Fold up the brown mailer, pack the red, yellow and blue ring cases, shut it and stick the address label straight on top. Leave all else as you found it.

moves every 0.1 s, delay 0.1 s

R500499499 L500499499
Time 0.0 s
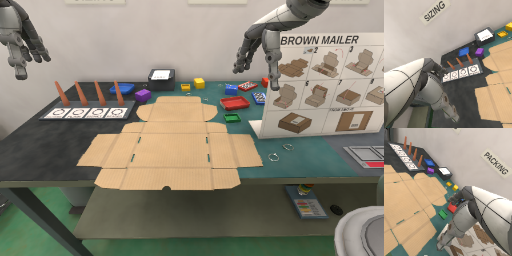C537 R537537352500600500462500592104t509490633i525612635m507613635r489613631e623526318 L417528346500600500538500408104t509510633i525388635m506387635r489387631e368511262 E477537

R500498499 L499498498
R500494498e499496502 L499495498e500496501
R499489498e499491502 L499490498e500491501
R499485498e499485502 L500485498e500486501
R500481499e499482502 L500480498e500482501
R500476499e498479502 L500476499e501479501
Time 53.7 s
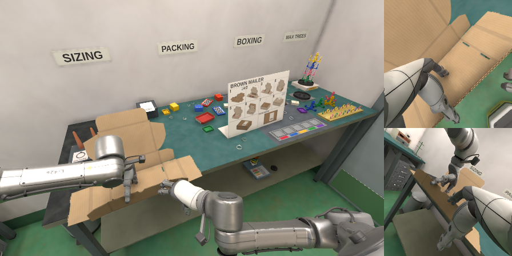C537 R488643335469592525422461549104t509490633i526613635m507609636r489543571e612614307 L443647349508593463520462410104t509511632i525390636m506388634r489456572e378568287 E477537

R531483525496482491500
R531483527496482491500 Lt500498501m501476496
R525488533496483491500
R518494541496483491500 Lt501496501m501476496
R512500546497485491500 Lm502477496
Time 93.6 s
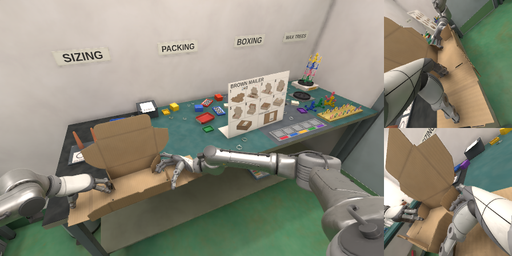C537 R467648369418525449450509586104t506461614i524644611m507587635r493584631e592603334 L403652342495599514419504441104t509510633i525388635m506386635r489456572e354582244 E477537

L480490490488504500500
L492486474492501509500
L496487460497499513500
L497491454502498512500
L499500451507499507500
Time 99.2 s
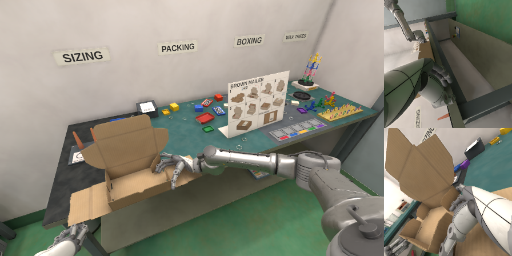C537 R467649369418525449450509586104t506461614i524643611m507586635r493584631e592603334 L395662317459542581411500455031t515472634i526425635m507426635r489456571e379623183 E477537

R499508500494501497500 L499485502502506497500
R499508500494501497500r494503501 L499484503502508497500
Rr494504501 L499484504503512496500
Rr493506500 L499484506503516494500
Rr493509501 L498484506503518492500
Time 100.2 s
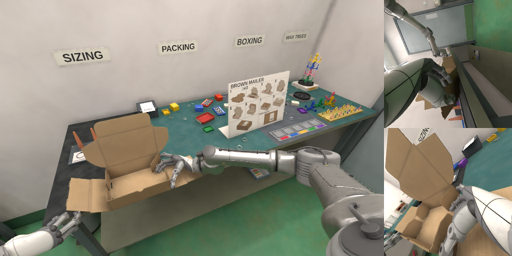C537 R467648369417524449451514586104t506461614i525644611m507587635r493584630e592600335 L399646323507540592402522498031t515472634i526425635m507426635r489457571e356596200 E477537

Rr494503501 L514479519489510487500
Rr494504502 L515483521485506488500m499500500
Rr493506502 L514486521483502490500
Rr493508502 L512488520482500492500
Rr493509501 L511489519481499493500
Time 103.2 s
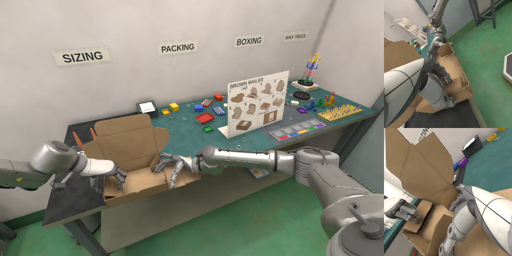C537 R466648370417524449451514586104t506461614i524644610m507586635r493587631e591600336 L424643349498600501410499456039t514480635i525426635m507423633r489456568e372537282 E477537

Lt502486498
Rr494498501 L496517498
Rr493499499 L496512498498500502500
Rr493501498 L496505498
Rr493504498 L496500498
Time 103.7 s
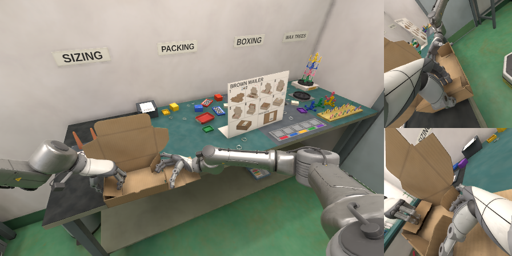C537 R466648370417524449451513586104t506461614i524643611m507585635r493585632e591600336 L424643348498600501410499456039t514479635i526425635m507422634r489456567e372536282 E477537

Rr493505497 L497495499
R501509498497502497500 L497495500499501501500
R501509498497504497500r493506499 L498497502499502500500t501491498
R501509498498505497500r493507502 L498498503499503500500t500492498m500507498
R502509499497505497500r494503503 L498498504500503500500t500492499
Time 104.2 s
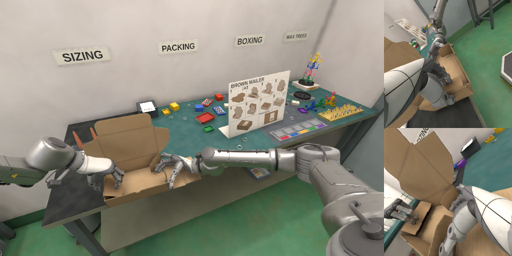C537 R466648369415525453455514588104t506461614i525644611m507586635r493585628e592597336 L423640348498600499410498457033t515474634i525428635m507422636r489456567e374533281 E477537

R501509499497506497500r494500503 L498499504500503499500t500493499
R500509498497506497500r494499503 L497499504500503499500t500493499
R500509498497506497500r494500503 L498499504501503499500t500492498r500499499
R500509497497506497500r494502503 L499498503501503499500t500490498i500502500m500504500r500499498
R501509497497505497500r494504502 Lt500488497m500504499r500500497
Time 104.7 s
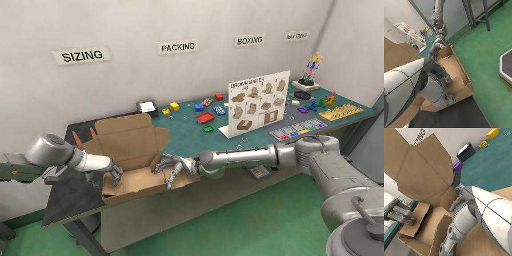C537 R466648369412526460462514592104t506460614i525643612m507585635r493584632e592591339 L422640350499600500407499462031t515474634i525428635m507426635r489456567e374534281 E477537

Rr493506500 L501499501t500490498i500501500m500502500r500499497
Lt500493499i500499500m500501500r500499497
Lt499495499i500498500
Lt499496499m500500501r500500501
Lt499496499i500498500r500501502
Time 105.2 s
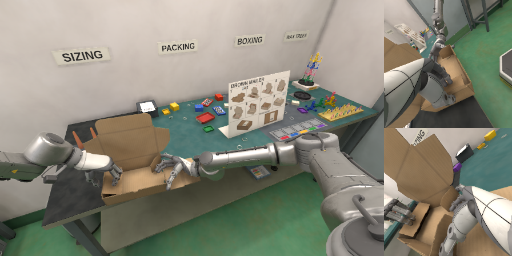C537 R466648368412526461464514592104t506460614i525643612m507587635r493585632e591589340 L421639350500600501407500463030t514474634i525429635m507427635r489455563e374535281 E477537

Lt499496499m500499500r500501503
Rt500506507r493501499 L501501499t500497500r500501503
Rt501508508r493502498 Lt500497500i500499501r500500503
Rr493503498 Lt500497499
R500509499r493503498 Lt500496499r500500502
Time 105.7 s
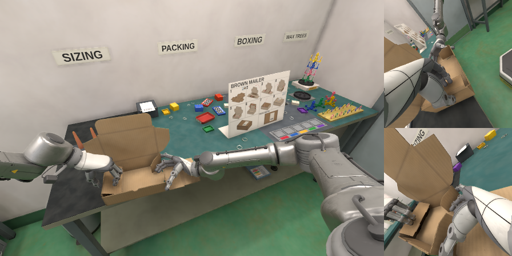C537 R466648368412526461463514592104t506466621i525643611m507587635r493586630e591590340 L422639350500600501407500463033t514475635i525426635m507426635r489456568e374535281 E477537

Lt500496499
Rr493503500 Lt500496499
Rr494504502 Lt500495499
Lt500494499i500501499r500500499
Lt500491498i500502499m500501500r500500498
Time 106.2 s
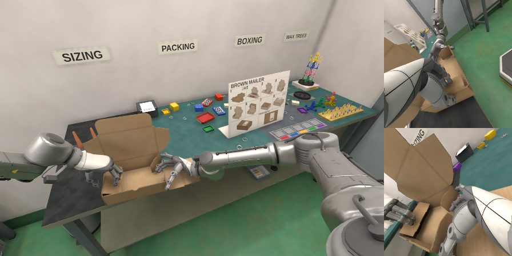C537 R466648368412526461463514592104t506464620i525643611m507586635r493585630e591589340 L422639350500600501407500463033t514475634i525426636m507426635r489456569e374535281 E477537

Rr494501502 Lt500490498r500500497
Rr494502502 Lt500488498i500502500m500502500r500500497
Rr494503502 Lt500487498i500503500m500503500r500500497
Rr494505502 Lt500488498i500502500r500499497
Rr493506502 Lt500491498i499500500m500502499r500499497
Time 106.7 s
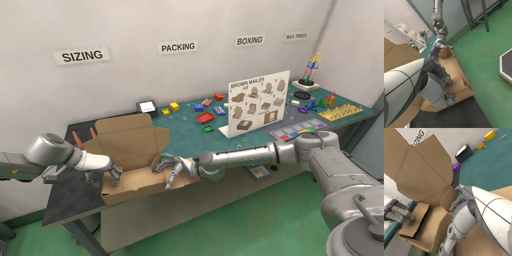C537 R466648369412526462464514592104t506464619i525643612m507586635r493585631e591589341 L421639350500600501407500463030t515474634i525430635m507426636r489456565e374535281 E477537

Rr493507501 Lt499493498i500498500m500501499
Lt499495499r500499500
Lt499495499i501498500r500500502
Lt499496499r500501503
Rr495502500 Lt499495499r500501503
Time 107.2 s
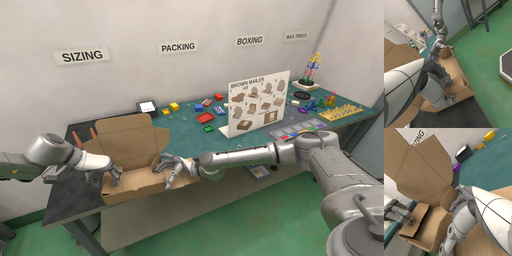C537 R466648369411526462464514592104t506464620i525643612m507586635r493585631e591588341 L421639350500600501407500463032t514475634i526428635m507426635r489455564e374535281 E477537

Rt501512508r493503500 Lt499494499m500500501
Rr493504500 Lt500490498i499501500
Rr493505500 Lt500488498i499502500m500501500r500499498
Rr493505500 Lt500491498r500499497
Lt499493499i501500500m500501500
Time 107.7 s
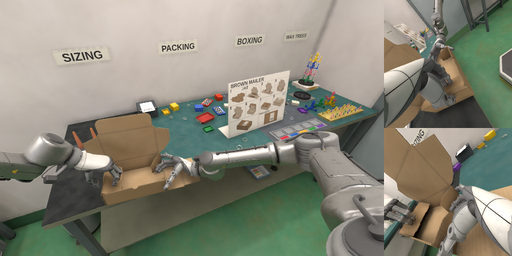C537 R466648368412526461463514592104t506471625i525643611m507587635r493586631e591589341 L421639350500600501407500463030t514474634i525429635m507426635r489455565e373535281 E477537

Rr493504501 Lt499494499i500499500m500501500r500500499
Lt499495499i500498500r500501501
Lt499496499m500499500r500501502
Lt500496499r500501503
Lt500495499r500501503
Lt500491499i500501500m500501500r500500502
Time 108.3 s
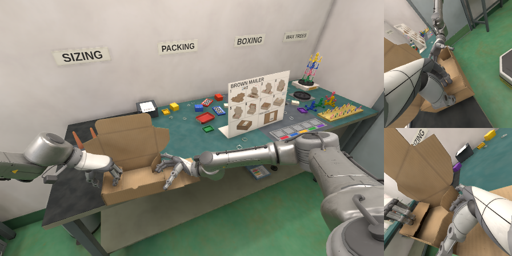C537 R466648368412526461463514592104t506471625i525644611m507587635r493587631e591589341 L421639350500600501407500463033t514475634i525427635m507426635r489456566e373535281 E477537

Lt500487498i500503500m500502500r500499499
Lt500486497m500503499r500500497
L499506500499502500500t500490498i500501500m500502500r500499497
L497513499499504501500t500493499i500499500m500501500r500499497
L497519500499504502500t499495499i500498500
